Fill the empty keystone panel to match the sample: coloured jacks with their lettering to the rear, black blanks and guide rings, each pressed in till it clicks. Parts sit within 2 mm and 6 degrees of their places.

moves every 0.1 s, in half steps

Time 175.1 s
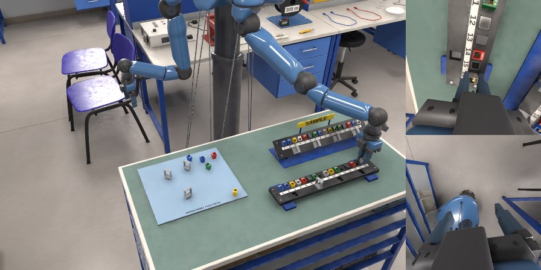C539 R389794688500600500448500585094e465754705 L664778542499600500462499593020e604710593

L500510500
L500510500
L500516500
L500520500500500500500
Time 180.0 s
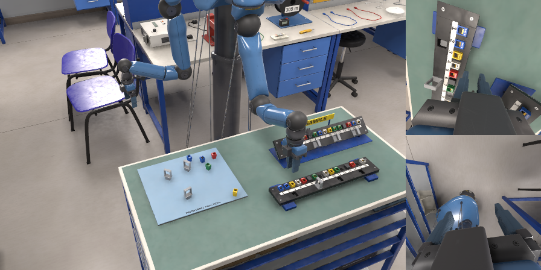C539 R389794688500600500448500585094e465754705 L582771523503600492453509588023e559742599

L377502472499496504500
L377500472499494504500
L377498472499494504500
L377498474499496504500
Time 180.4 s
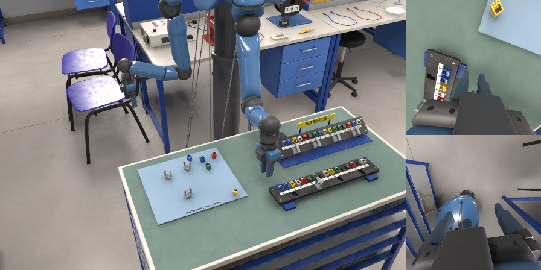C539 R389794688500600500448500585094e465754705 L554771517502600491449508586023e549742597

L377498474501496504500
L377496474503496505500
L377496474506496503500
L379496475506496501500
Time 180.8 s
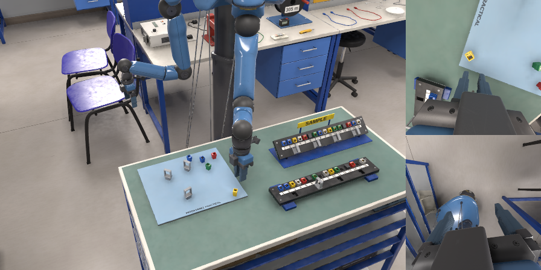C539 R389794688500600500448500585094e465754705 L527771511500600495446505584023e538738591

L379496475506496501500
L379494475506496501500
L379494475506496501500
L379494475504496501500
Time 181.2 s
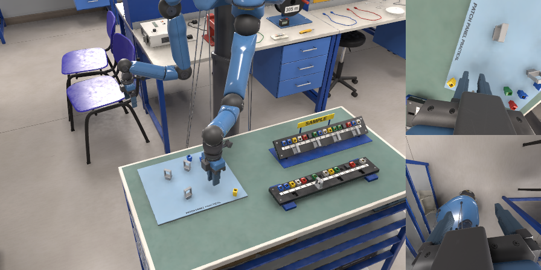C539 R389794688500600500448500585094e465754705 L500770506501600500443501582023e526729582

L382494475502494500500
L400494479
L424494483500498502500
L451494487
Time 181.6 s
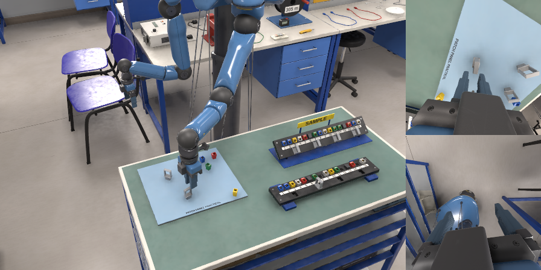C539 R389794687500600500448500585094e465754705 L480769501501600500441500581023e513716575

L473496493498498502500
L488498498
hold
hold
hold
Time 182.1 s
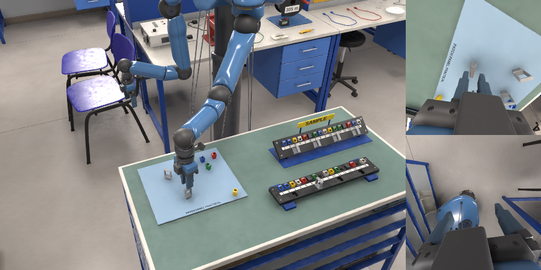C539 R389794688500600500448500585094e465754705 L478769501500600500440501580023e511713574

L500518498
L503536496
L503536496
L500530498
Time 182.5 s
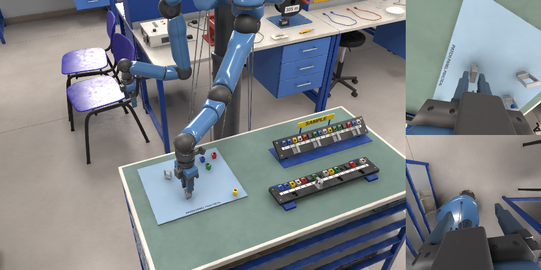C539 R389794688500600500448500585094e465754705 L478775500500600500440500580023e511712573

L500522500
L500512500500500500477
L500504500
hold
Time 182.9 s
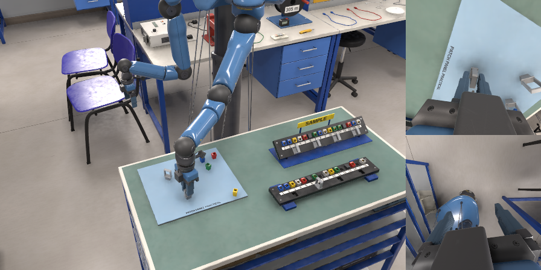C539 R389794688500600500448500585094e465754705 L478778500500600500440500580014e511712573

hold
hold
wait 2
L500498500
L500494500
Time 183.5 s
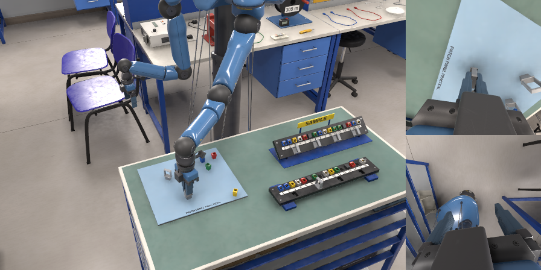C539 R389794688500600500448500585094e465754705 L478778500500600500440500580011e511712573

L500490500
L502488500500498500500
L513488498500494500500
L530488493500490500500
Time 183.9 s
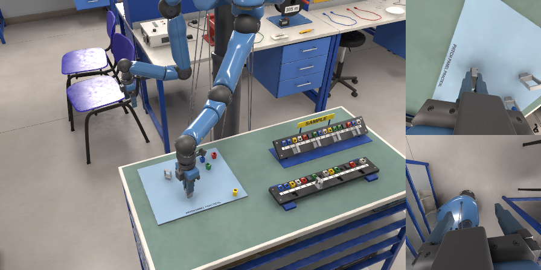C539 R389794688500600500448500585094e465754705 L480776500500600500438500578011e512713573

L557490486500480500500
L584490482502470500500
L607492478502464500500
L618490476500458500500
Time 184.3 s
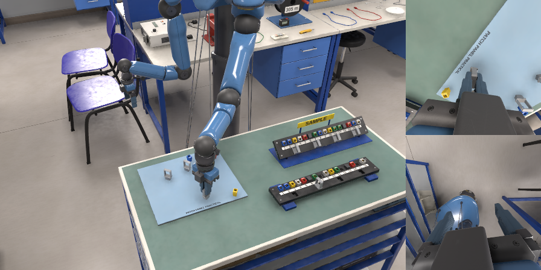C539 R389794687500600500448500585094e465754705 L499773495500600500421500562011e521716572

L623490479500456500500
L625490483500456500500
L624492485500456498500
L624492489500456498500
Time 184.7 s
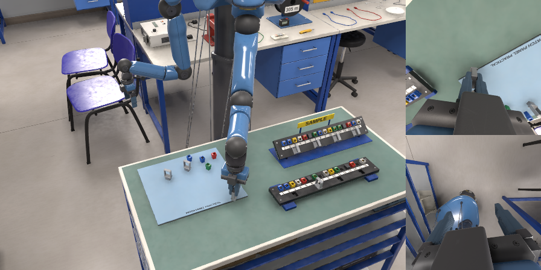C539 R389794688500600500448500585094e465754705 L527772492500600500405500532011e534719571

L625492491500456500500
L625492495500456500500
L626494502500458498500
L625494506500458498500
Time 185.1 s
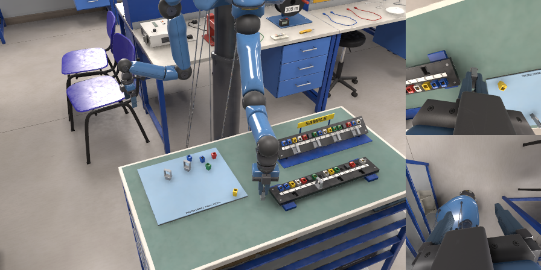C539 R389794687500600500448500585094e465754705 L554770491500600500400500499011e547719570

L624494513500456500500
L621496519500456500500
L602498522500464498500
L578498520500472498500
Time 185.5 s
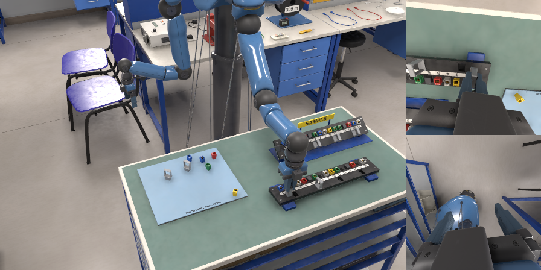C539 R389793688500600500448500585094e465754705 L578769495500600500405500470011e559719572

L550498515498482500500
L531498509498488500500
L513498504
hold
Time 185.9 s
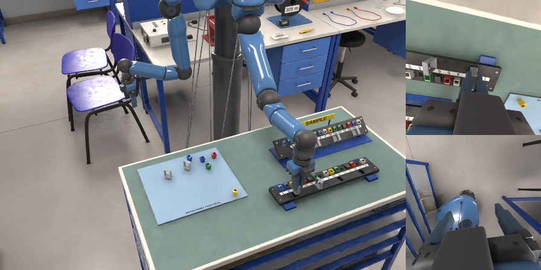C539 R389794688500600500448500585094e465754705 L584769497500600500407500462011e563720574

hold
L500500500
L500504500
L500508502
L498510502
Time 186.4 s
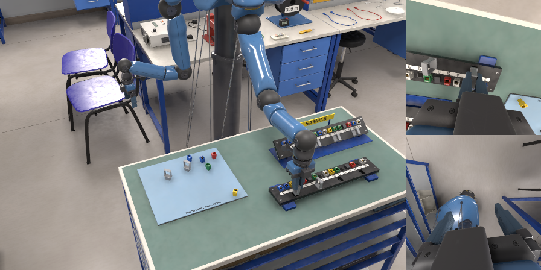C539 R389794688500600500448500585094e465754705 L584770497500600500407500462011e563720574

L498512502
L500512500
L500510500
L500510500
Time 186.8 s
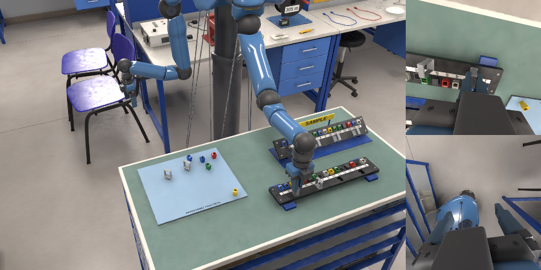C539 R389794688500600500448500585094e465754705 L584773497500600500407500462011e563720574

L500512500
L500512500
L500510500
L500510500
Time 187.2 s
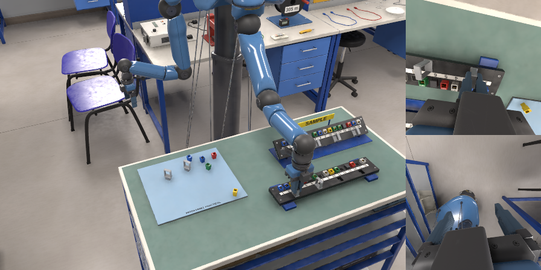C539 R389794688500600500448500585094e465754705 L584775497500600500407500462011e563720574

L500516500
L500520500
L500524500502500500500
L500530500
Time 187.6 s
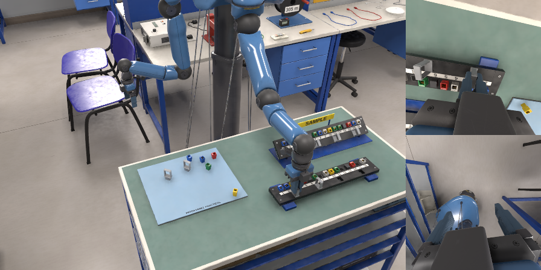C539 R389794688500600500448500585094e465754705 L584775497500600499407500462011e563720574

L501504496500500500500
L500502498
hold
hold
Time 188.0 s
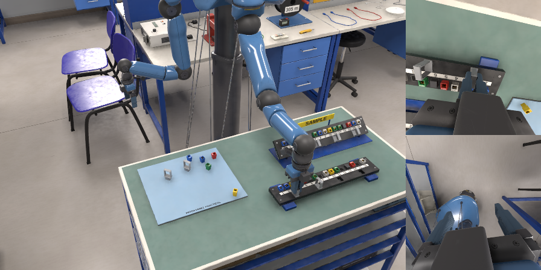C539 R389794687500600500448500585094e465754705 L584775497500600500407500462011e563721574

hold
hold
L500498500
L500494500500500500500
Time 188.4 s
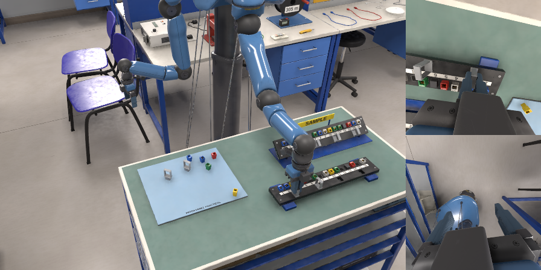C539 R389794688500600500448500585094e465754705 L584775497500600500407500462011e563721574

hold
hold
L500494500500500500510
hold
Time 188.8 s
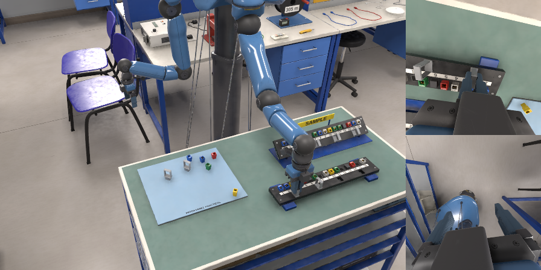C539 R389793687500600500448500585094e465754705 L584775497500600500407500462011e563721574

hold
hold
L500496502502500500500
L500478500
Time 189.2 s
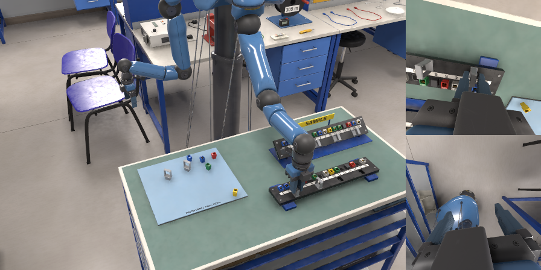C539 R389794688500600500448500585094e465754705 L584774497500600500407500462021e563720574

L498458500
L487456504500502500500
L472466507498506500522
L445478513496510499500
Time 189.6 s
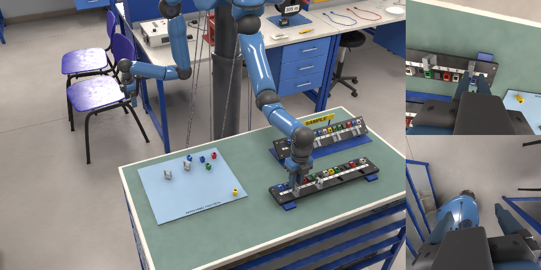C539 R389794687500600500448500585094e465754705 L581766498500600499407500464021e561721574

L420486518494514497500
L397494523492518499500
L384498524492520499500
L382502526494520499500
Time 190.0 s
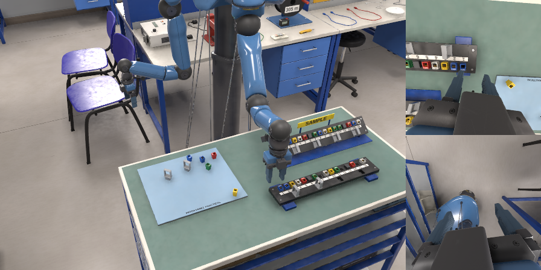C539 R389794687500600500448500585094e465754705 L560764502501600494403500477043e551730581

L381504528496520501500
L381506528498520502500
L381508528500522502500
L379508528500522502500
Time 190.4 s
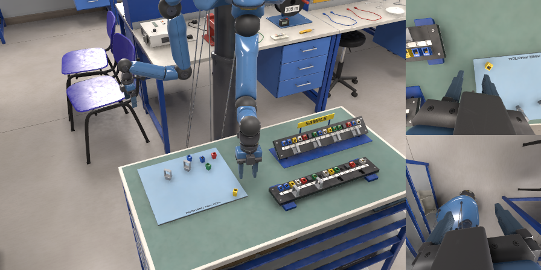C539 R389794688500600500448500585094e465754705 L534765508500600491400499492043e539736588

L379508528500520500500
L381508528502520500500
L381508528502522502500
L381508530502522500500
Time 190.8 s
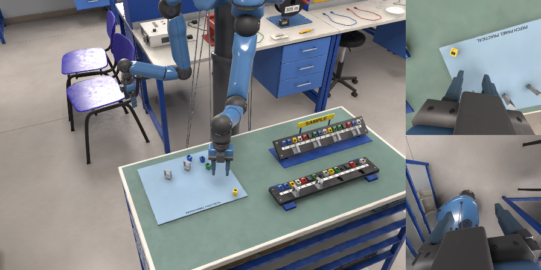C539 R389794688500600500448500585094e465754705 L507767515498600492400499508043e529737591

L381506530504520501500
L381504530506520499500
L381504530507520497500
L381504530507522497500
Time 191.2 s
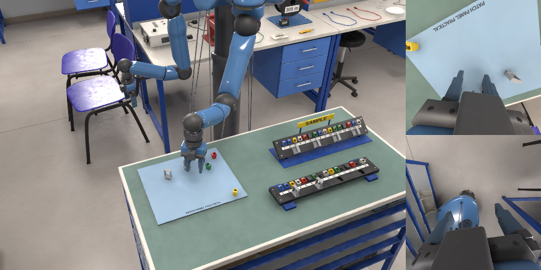C539 R389794688500600500448500585094e465754705 L484768520499600495402500522043e517734591

L385502529506520499500
L402500524506518499500
L426500519504514499500
L451500514502508500500
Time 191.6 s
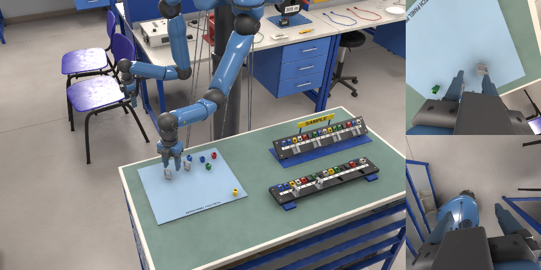C539 R389794688500600500448500585094e465754705 L459769527501600500407501537043e505727590

L470500509500504500500
hold
L498500500500502502500
hold
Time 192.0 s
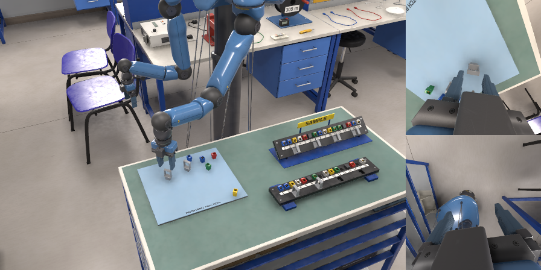C539 R389794688500600500448500585094e465754705 L455769528501600500408500539043e503725590

L500500500
L500502500
L500516500
L502532502
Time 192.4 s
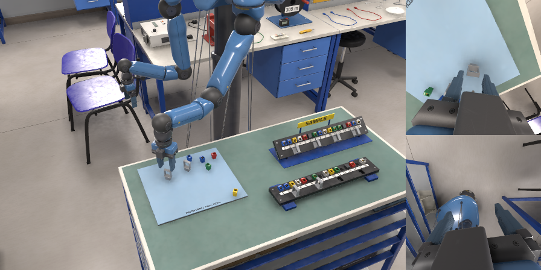C539 R389794688500600500448500585094e465754705 L455771528500600500408500539043e503726590

L502536502
L500532500
L500522500
L500512500500500500460
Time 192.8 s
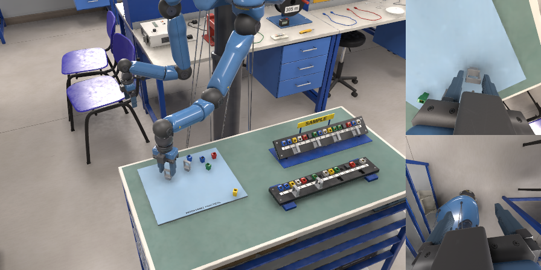C539 R389794687500600500448500585094e465754705 L455778528500600500408500539043e504727591

L500506500500500500460
L500500500498500500460
hold
L500500500500500500466
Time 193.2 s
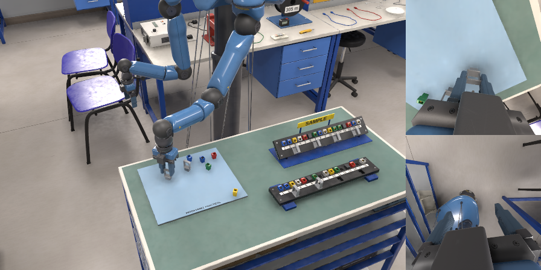C539 R389794688500600500448500585094e465754705 L455778528500600500408501539031e504727591

hold
L500498500
L500496500
L500494500
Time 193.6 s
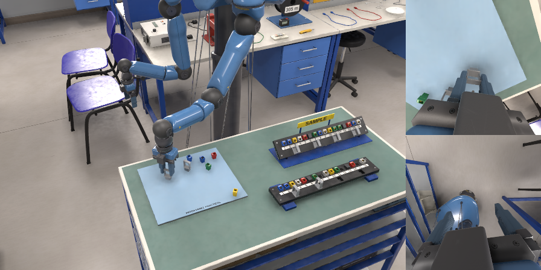C539 R389794687500600500448500585094e465754705 L455778528501600500408500539031e504727591

L500490500
L502488500
L514490500
L533492500500504500500
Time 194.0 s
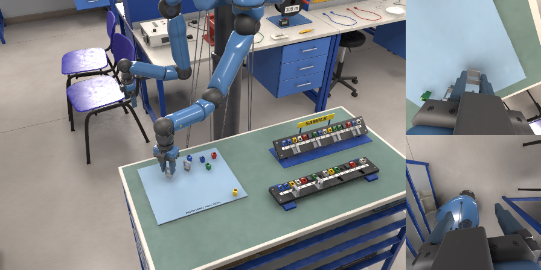C539 R389794688500600500448500585094e465754705 L457775528500600500408500539031e504727591

L560492496500508502500
L584492494498510502500
L607494492493512503500
L621494491491516503500
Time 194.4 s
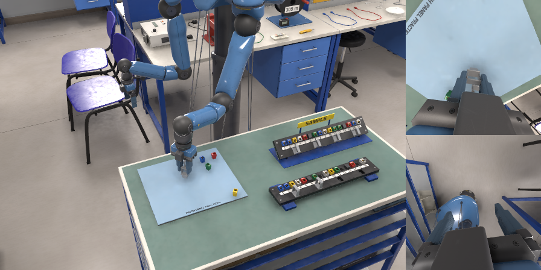C539 R389794687500600500448500585094e465754705 L477774526498600496412500547031e515735594

L627494492492516501500
L625494491490516500500
L628494490490516498500
L628492490490516496500
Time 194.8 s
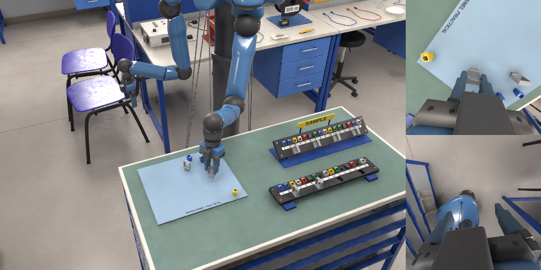C539 R389794688500600500448500585094e465754705 L505772524497599489418503558031e529743601

L628490490492516497500
L628490490493516495500
L627492492495514493500
L627490492497514491500
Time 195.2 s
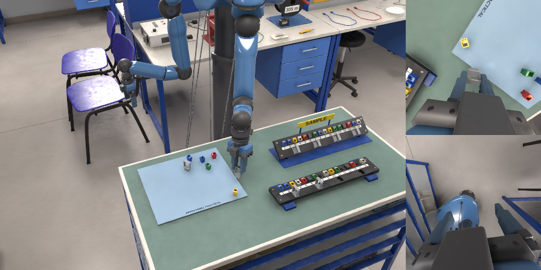C539 R389794688500600500448500585094e465754705 L533770522498599485426509567031e539746603

L627490492497516491500
L627488492499516492500
L629488492499514492500
L629486492501514492500
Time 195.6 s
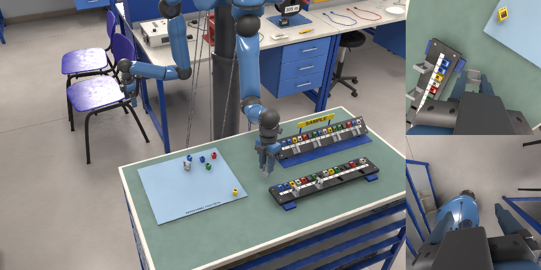C539 R389794688500600500448500585094e465754705 L561768521502599484435513575031e549745602

L627486492501516492500
L627488492503516492500
L627488492503514492500
L627490494505514495500
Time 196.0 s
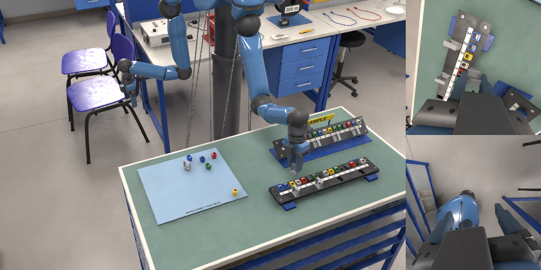C539 R389794688500600500448500585094e465754705 L589765519505599487445514582031e560740596

L627492496509516497500
L627494496510516500500
L627496494512516500500
L623500495512514502500
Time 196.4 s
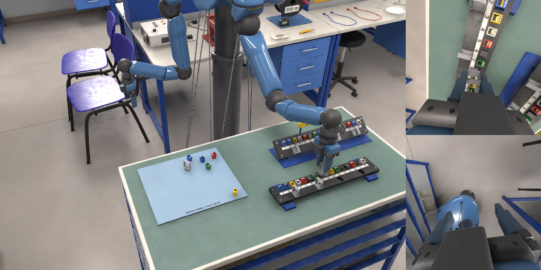C539 R389794688500600500448500585094e465754705 L614765518503600494454507589031e575730588

L602504496510512504500
L580510496508510503500
L553516497504508501500
L531520497
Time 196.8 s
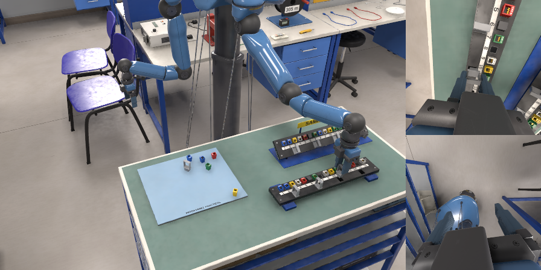C539 R389794687500600500448500585094e465754705 L633768518500600500462500592031e586717583

L513516498
L502506498500500500500
L498500500
hold
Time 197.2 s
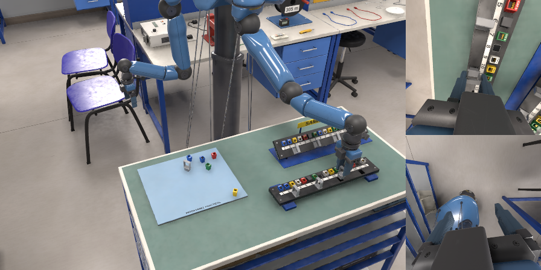C539 R389794688500600500448500585094e465754705 L634769517500600500462500592031e587716582

L498500500
L500504500
L500508500
L500512500
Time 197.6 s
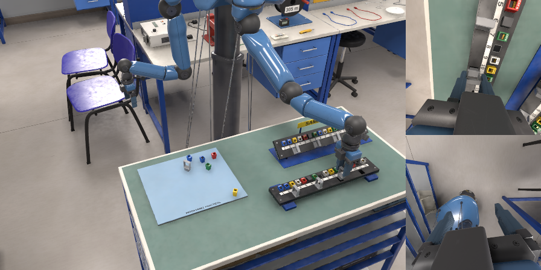C539 R389794688500600500448500585094e465754705 L634770517500600500462500592031e587716582

L500512500
L500510500
L500510500
L498512500
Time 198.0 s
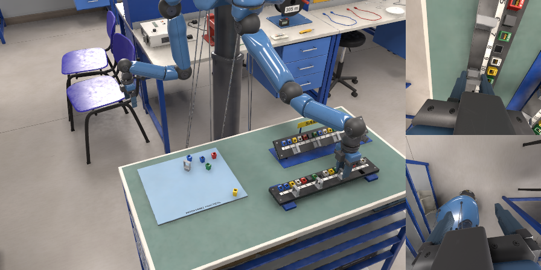C539 R389794688500600500448500585094e465754705 L634773518500600500462500592031e587716582

L498512500
L498512500
L498512500
L498512500
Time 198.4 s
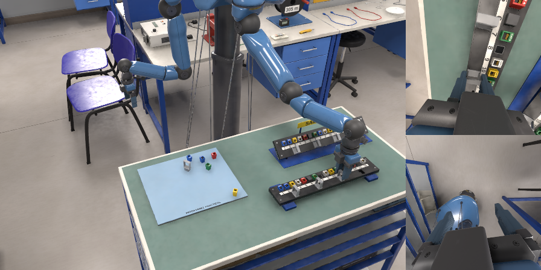C539 R389794688500600500448500585094e465754705 L634775518500600500462500592031e587716582

L498516500
L498520500
L498524500
L498530500
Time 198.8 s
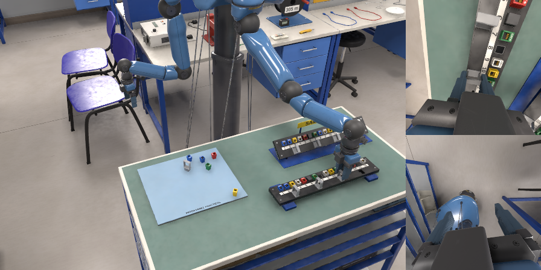C539 R389794688500600500448500585094e465754705 L634775518500600499462501592031e587716582

L498532500
L500504498
hold
hold
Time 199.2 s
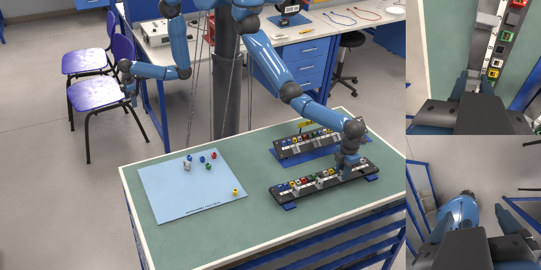C539 R389794688500600500448500585094e465754705 L634775518500600500462500592031e587716582

hold
hold
hold
L496500499
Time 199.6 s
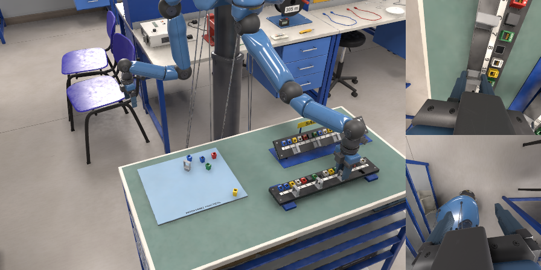C539 R389794688500600500448500585094e465754705 L634775518500600500462500592031e587716582

L496496499
L498494500
hold
hold
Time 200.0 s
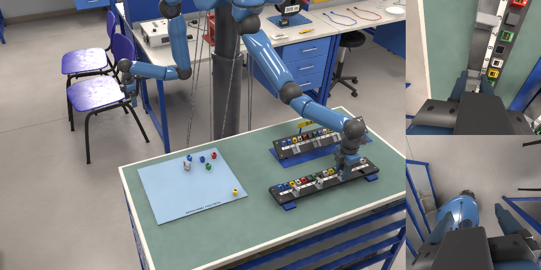C539 R389793687500600500448500585094e465754705 L634775518500600500462500592031e587717583

L498498502500500500500
hold
hold
hold
L498498502500500500510
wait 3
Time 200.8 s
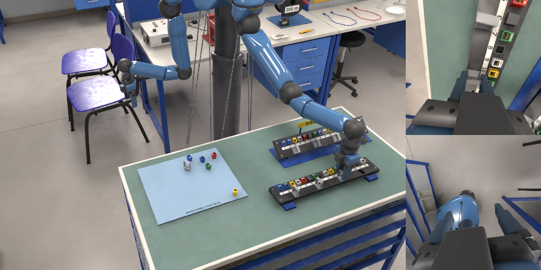C539 R389793687500600500448500585094e465754705 L634775518500600500462501592035e587717583

hold
L500498500
L500490500
L500466498
